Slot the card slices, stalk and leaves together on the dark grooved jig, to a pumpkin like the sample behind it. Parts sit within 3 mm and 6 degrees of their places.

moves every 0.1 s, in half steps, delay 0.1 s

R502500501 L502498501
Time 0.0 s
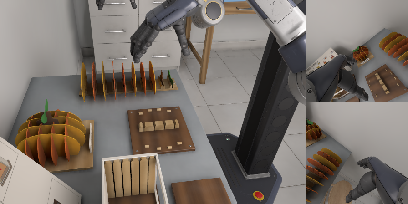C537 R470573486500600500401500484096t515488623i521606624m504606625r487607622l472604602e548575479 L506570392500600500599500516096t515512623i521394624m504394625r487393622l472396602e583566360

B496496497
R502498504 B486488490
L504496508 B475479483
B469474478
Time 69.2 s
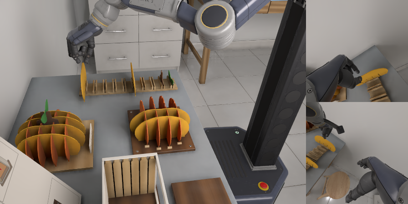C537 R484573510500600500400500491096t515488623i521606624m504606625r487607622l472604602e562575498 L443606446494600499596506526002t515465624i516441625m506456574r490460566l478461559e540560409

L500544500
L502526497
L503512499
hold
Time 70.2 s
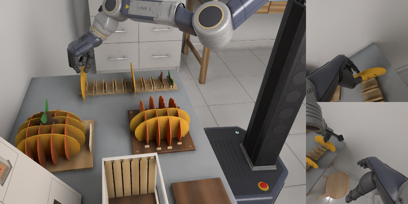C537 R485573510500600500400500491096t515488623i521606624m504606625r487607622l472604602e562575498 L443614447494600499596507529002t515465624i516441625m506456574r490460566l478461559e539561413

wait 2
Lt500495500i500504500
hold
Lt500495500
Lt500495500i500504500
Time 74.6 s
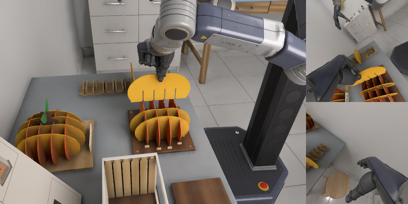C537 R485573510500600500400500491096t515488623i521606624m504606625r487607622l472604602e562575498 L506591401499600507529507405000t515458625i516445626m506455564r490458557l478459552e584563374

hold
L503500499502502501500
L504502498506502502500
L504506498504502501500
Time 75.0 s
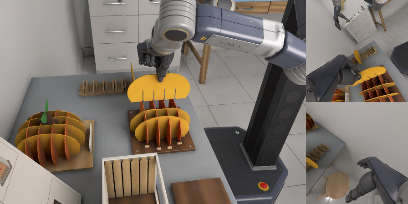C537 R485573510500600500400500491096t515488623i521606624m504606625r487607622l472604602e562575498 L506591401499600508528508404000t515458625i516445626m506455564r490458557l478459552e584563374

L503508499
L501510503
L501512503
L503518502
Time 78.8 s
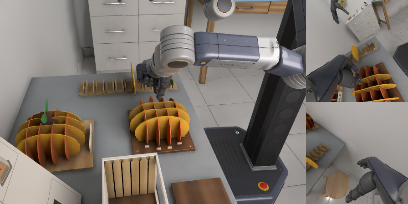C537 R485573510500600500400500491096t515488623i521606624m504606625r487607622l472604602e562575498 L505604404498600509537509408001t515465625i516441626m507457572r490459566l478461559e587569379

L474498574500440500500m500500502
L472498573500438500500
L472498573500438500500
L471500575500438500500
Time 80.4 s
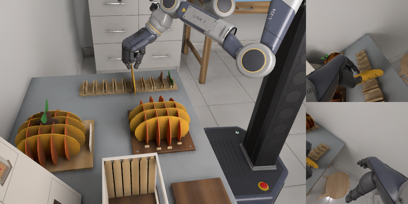C537 R485573510500600500400500491096t515488623i521606624m504606625r487607622l472604602e562575498 L485614453493600498596507529001t515465625i516441626m507457574r490459566l478461559e571584411

hold
hold
Lt500494500i501505500
hold
Lt500494500i501506500
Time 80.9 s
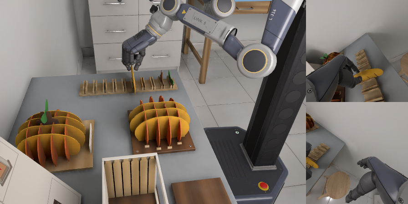C537 R485573510500600500400500491096t515488623i521606624m504606625r487607622l472604602e562575498 L485614453493600498596507528000t515464625i516442626m507457574r490459566l478461559e572584412

Lt500497499i500503499
Lt501494498i501507498m500500499r500500499l501500499
Lt501492497i501508497m500500497r500500497l501500497
hold
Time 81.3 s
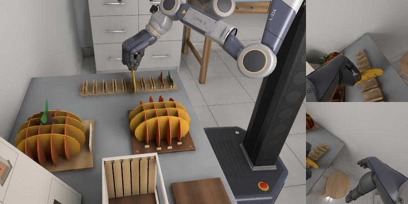C537 R485573510500600500400500491096t515488623i521606624m504606625r487607622l472604602e562575498 L485614453493600498596507528000t515460624i516446626m507457573r490459565l479461559e572584412

Lm500500497r500500497
L502490501m500500497r500500497l500500498
L502476501m500500497l500500498
L502458501m500500497r500500497l500500498
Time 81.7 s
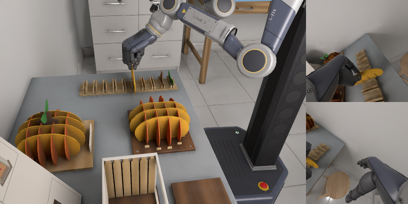C537 R485573510500600500400500491096t515488623i521606624m504606625r487607622l472604602e562575498 L484613453493600498596507528000t515459624i516447626m507457569r490460561l479460556e572584411

L504438501m500500497r500500497l500499498e469484489
L508424491500510500500e474482478
L513420473500526500500m500499498r499499498l500499498e496486466
L520434456500542500500
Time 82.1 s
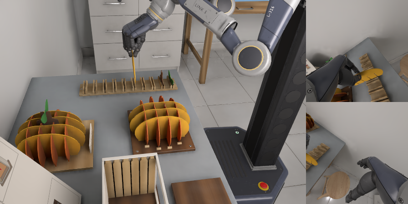C537 R484573510500600500400500491096t515488623i521606624m504606625r487607622l472604602e562575498 L485599452493600499597507523000t515459624i516447626m507457566r491460558l479460553e567582409

L526458447500554500500
L529478442501558498500
L529488442500560500500
L527490441500560500500e542488456
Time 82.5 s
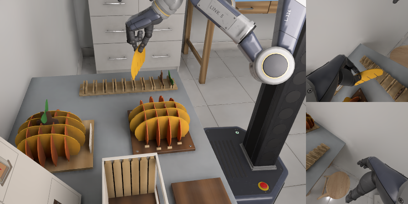C537 R485573510500600500400500491096t515488623i521606624m504606625r487607622l472604602e562575498 L491591440493600502598507483000t515459624i516447626m507456565r490459558l478459552e576581400

L527490441500560500500e529480450
L527492441500560500500e520474453
L528492444501560498500
L528490444501560498500
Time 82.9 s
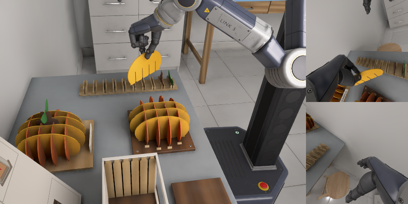C537 R484573510500600500400500491096t515488623i521606624m504606625r487607622l472604602e561575498 L497589427494600505580507441000t515459624i516447626m507456565r490459558l478459552e584578391

L528490444500560500500
L528496444500560500500
L527502446500560500500
L522512457500548500500
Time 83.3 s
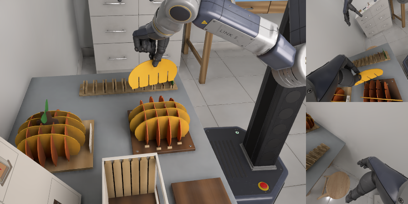C537 R485573510500600500400500491096t515488623i521606624m504606625r487607622l472604602e562575498 L503588414497600507546508412000t515459624i516447626m507456565r490459558l478459552e583571382

L513522477498528499500
L507520493498512499500
L503510499
hold
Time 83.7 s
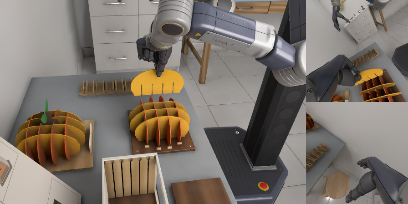C537 R484573510500600500400500491096t515488623i521606624m504606625r487607622l472604602e562575498 L505592409498600507528508404000t515459624i516447626m507456565r490459558l478459552e582568380

hold
hold
L503500499504500501500
L502502497509502501500
L501504498507500500500
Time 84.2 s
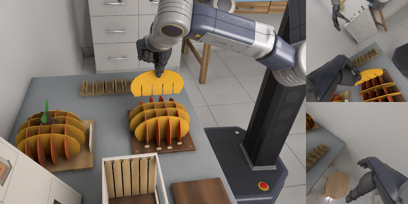C537 R485573510500600500400500491096t515488623i521606624m504606625r487607622l472604602e562575498 L505592409498600509528509405000t515459624i516447626m507456565r490459558l478459552e582568380

L502506501503500499500
L502510504
L502514504
L503518502
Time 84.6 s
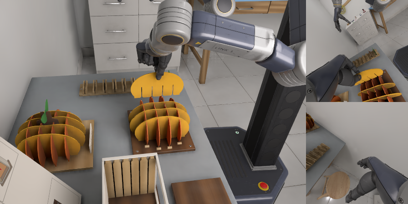C537 R485573510500600500400500491096t515488623i521606624m504606625r487607622l472604602e562575498 L505594408498599512528512405000t515459624i516447626m507456565r490459558l478459552e582569381

L502522501e504502501
L502524501
L502524501
L502524504
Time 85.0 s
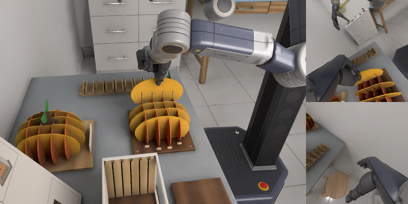C537 R485573510500600500400500491096t515488623i521606624m504606625r487607622l472604602e562575498 L505599408499599512528512405000t515459624i516447626m507456565r490459558l478459552e583570381

L502522504
L502522501
L502524501
L502524501
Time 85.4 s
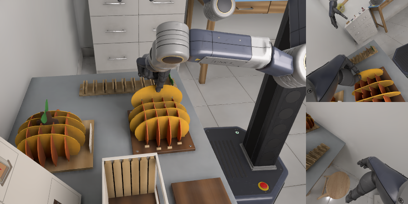C537 R485573510500600500400500491096t515488623i521606624m504606625r487607622l472604602e562575498 L505605408499599512528512405000t515459624i516447626m507456565r490459558l478459552e584572383

L502522501
L502522504
L502522504
L502518501
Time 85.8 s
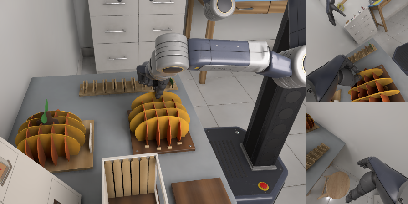C537 R485573510500600500400500491096t515488623i521606624m504606625r487607622l472604602e562575498 L505610408499599512528512405000t515459624i516447626m507456565r490459558l478459552e584574385

L502514501
L501510503
L502506504
hold
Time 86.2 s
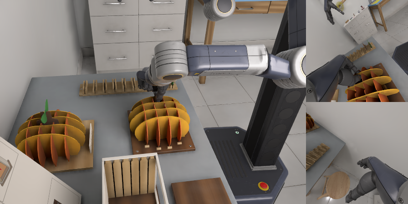C537 R485573510500600500400500491096t515488623i521606624m504606625r487607622l472604602e562575498 L505614408499599512528512405000t515459624i516447626m507456565r490459558l478459552e584574386

L502498501
hold
hold
Lt500495498i501506498m500500499r500499500
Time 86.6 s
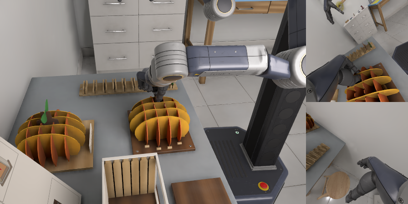C537 R485573510500600500400500491096t515488623i521606624m504606625r487607622l472604602e562575498 L505614408499599512528512405000t515459624i516447626m507456565r490459558l478459552e585575386

Lt500498499i500502499m500500499
Lt500501500i500499500m500500501r500501500
Lt500502500i500498500m500500501r500501500
Lt500503500i499497500
Lt500504500i499496500
hold
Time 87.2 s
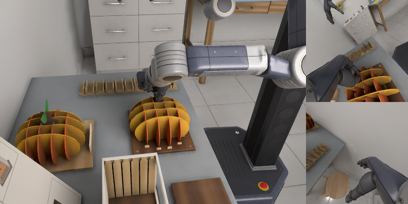C537 R485573510500600500400500491096t515488623i521606624m504606625r487607622l472604602e562575498 L505614408498599512528512405000t515462624i516444626m507455566r490459558l478459552e585575386

Lm500501503r500500503l500501502
L503496502m500501505r500500504
L503480502i500499500m500501503
L502462504500498500500m500500502r500500503l500500502e499490487
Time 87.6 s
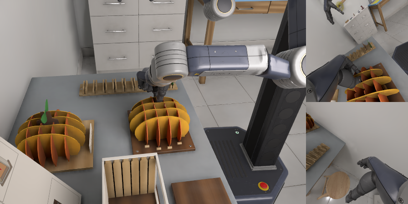C537 R485573510500600500400500491096t515488623i521606624m504606625r487607622l472604602e562575498 L505614408499599512528512405001t514465624i516441626m507457569r490459561l478460554e585575386

L502448516500486500500m500500502e508496491
L505446532498472499500r500500502
L508468549498456499500m499500502r500500502l500500502
L510496564498444499500m499500502r500500502
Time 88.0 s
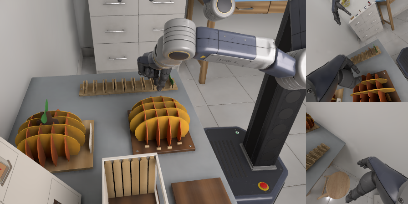C537 R484573510500600500400500491096t515488623i521606624m504606625r487607622l472604602e561575498 L506604413497599511542511410001t514465624i516441626m507457571r490459563l478460556e587575385

L510508572498440499500m500500502r500500502
L510508572498438499500m500500502r500500502l501500502
L509508566498440499500
L509508562498444499500e531536644
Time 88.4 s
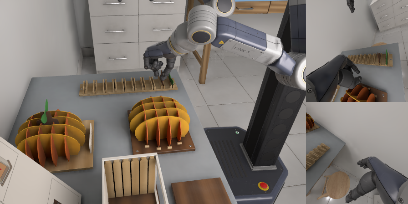C537 R485573510500600500400500491096t515488623i521606624m504606625r487607622l472604602e561575498 L507605428494600508578510439001t515465624i516441626m506457574r490459566l478460558e598586404

L504504551499456502500e513522670
L501500537499468502500l500501501e496502674
L504504529498476499500e497486638
L510508528498478496500e510482593
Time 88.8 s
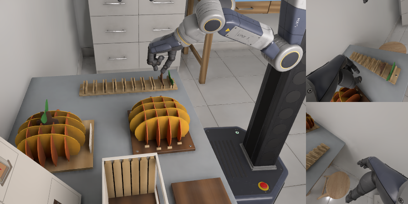C537 R485573510500600500400500491096t515488623i521606624m504606625r487607622l472604602e561575498 L507606438491599506593510466001t515465624i516441626m506457574r490459566l479461559e601591440

L508506524497478498500e516482566
L508506532498470499500
L507508551498454499500
L509514566498444499500
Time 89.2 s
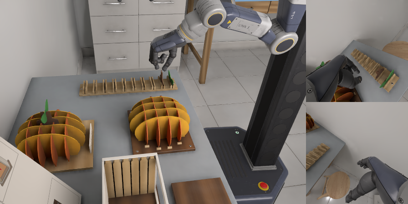C537 R485573510500600500400500491096t515488623i521606624m504606625r487607622l472604602e562575498 L509608444492600503599509488001t515465624i516441626m506457574r490459566l478461560e605586460

L509524569498440499500
L509536559498450499500
L505552535497472501500e510440560
L502560511497490501500e495466535
